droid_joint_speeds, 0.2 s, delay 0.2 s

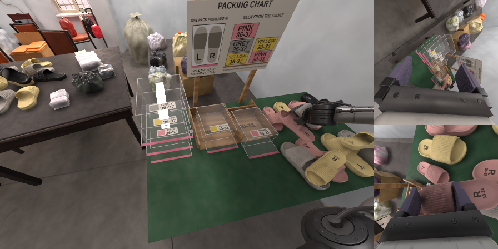R joints 32 123 -74 117 38 -39 -42, 242 -730 188, 32 -61 -73, -93 -5 -36, 68. L joints 129 38 -76 87 104 -91 86, 505 168 654, 55 -33 -76, 30 -77 56, 94. Torso joints 260. Base. Head -36 52. Camera 221 -44 659, 50 -36 -79, -59 -81 0

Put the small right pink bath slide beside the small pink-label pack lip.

[-0.32, -0.32, 0.35, 0.51, 0.43, -1.48, 0.68, 0.37, 0.00, 0.00, 0.00, 0.00, 0.00, 0.00, 0.00, 0.00, 0.000, 0.000, 0.000, 0.00, 0.00, 0.00]
